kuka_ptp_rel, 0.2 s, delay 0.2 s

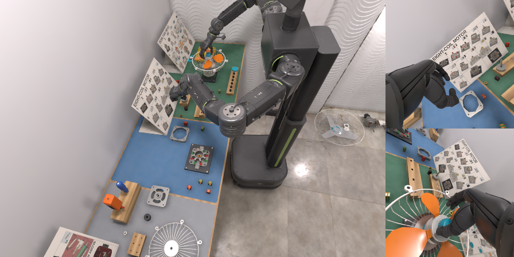R joints 68 89 -94 112 92 -30 -21, 422 -362 204, 0 0 -100, 80 60 0, 52, tips 13 3 104, 20 67 105, 6 67 105, -8 33 55, -18 33 50. L joints 93 50 -101 111 61 -53 61, 542 125 311, -3 -14 -99, -97 25 0, 12, tips 14 -22 90, 15 -56 92, 5 -37 62, -8 -34 55, -18 -34 49. Torso joints 861. Base. Camera 338 869 1127, 12 -56 -82, -99 -8 -9

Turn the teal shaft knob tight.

R: PTP_REL {A1 2.37, A2 -1.41, A3 -2.24, A4 -3.46, A5 6.00, A6 -1.22, A7 -7.79}
R: GRIP(35.0)
R: SET_thumb({thumb_x -0.1, thumb_y 3.3, thumb_z -0.2})
L: PTP_REL {A1 -0.20, A2 -0.12, A3 -0.08, A4 0.06, A5 -0.43, A6 0.04, A7 0.33}
L: GRIP(11.4)
SET_torso({t1 2.2})
SET_base({forward -0.1, left 0.2, turn_left 0.06})
